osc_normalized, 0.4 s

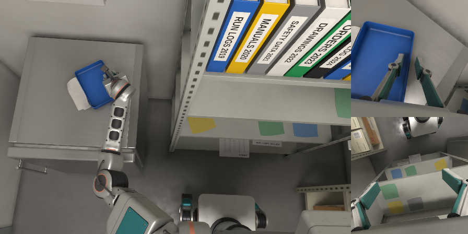R 364 -208 539, 0 0 -100, 0 100 0, 144. L 735 612 42, 57 36 -74, 53 -85 0, 30. Camera 212 372 1258, 27 -5 -96, 4 -100 6

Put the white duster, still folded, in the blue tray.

[0.000, 0.000, 0.000, 0.000, 0.000, 0.000, -1.00, 0.012, 0.003, -0.057, 0.000, 0.000, 0.000, 0.58]
